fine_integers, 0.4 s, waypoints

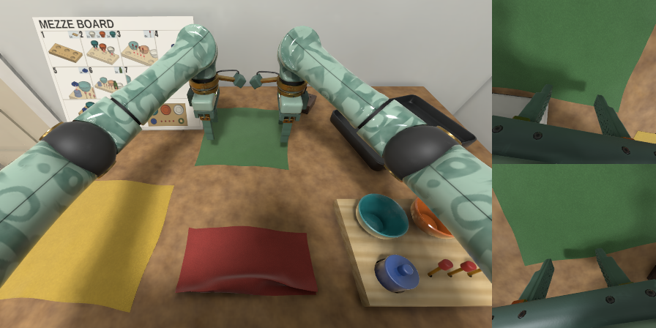R 632 -106 52, -1 -1 -100, 100 -4 -1, 66. L 642 98 52, -1 -1 -100, -100 5 1, 66. Base. Head 0 52. Camera 198 0 441, 62 0 -78, 0 -100 0
63243,-10581,5231,-22592,-21804,152,6580,64202,9785,5200,21556,-22643,-27,6616,0,0,0,10,9012

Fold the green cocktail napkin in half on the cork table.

65896,-10787,1983,-22640,-21827,95,6580,67095,9729,1826,21579,-22719,73,6616,17,3,-1,12,9012
